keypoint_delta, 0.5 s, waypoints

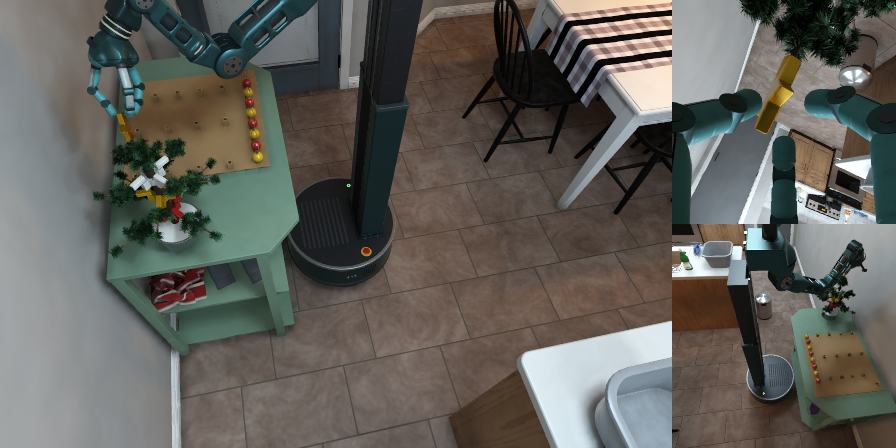R -455 716 745, 4 83 -56, 99 5 14, 36, tips 0 -27 152, 22 13 152, -22 13 152. Base. Camera 2048, 2 85 53, 100 -2 0

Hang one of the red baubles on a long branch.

R498493510498501501506500503t500498500i503502500m497502500
